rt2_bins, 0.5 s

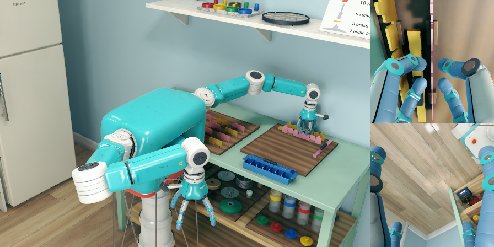R 391 -315 206, 0 0 -100, 0 100 0, 126, tips 0 -73 123, 72 0 123, 0 72 123, -72 0 123. L 400 723 56, -1 0 -100, 64 -77 -1, 24, tips 0 18 123, 19 0 123, 0 -19 123, -19 0 123. Base. Camera 923 -1171 1006, -49 75 -44, 83 56 2

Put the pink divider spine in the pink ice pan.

0 128 128 128 128 128 128 0 128 128 128 128 128 128 128 128 128 128 128 128 128 128 113 128 128 129 244 128 120 128 122 128 128 128 134 128 134 128 128 128 128 128
